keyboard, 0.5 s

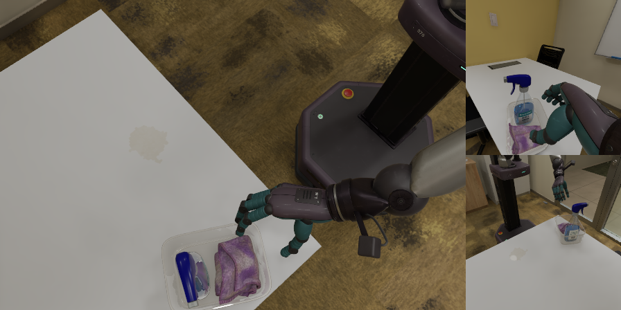R 54 683 106, -41 81 -41, -88 -23 42, 71, tips 15 4 124, 21 90 125, 4 90 125, -12 90 121, -28 91 108. Camera 922, 0 93 36, 100 0 0

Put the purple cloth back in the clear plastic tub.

> d1 r1 w1
